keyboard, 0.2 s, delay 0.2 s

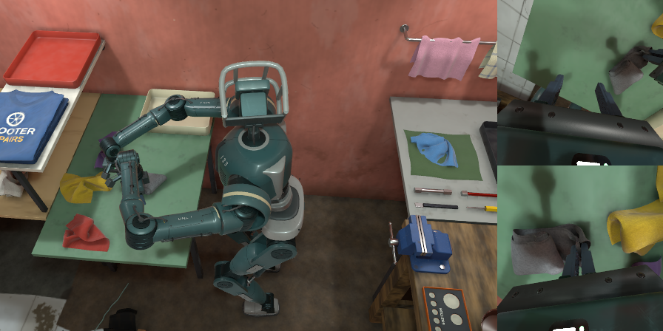R -539 1437 1051, 3 100 1, -100 3 7, 6. L -413 1301 878, 0 100 0, -27 0 96, 61. Base. Camera 2274, -1 79 61, 100 1 0

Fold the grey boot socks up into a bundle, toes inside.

R> d14 r9 s1 j5
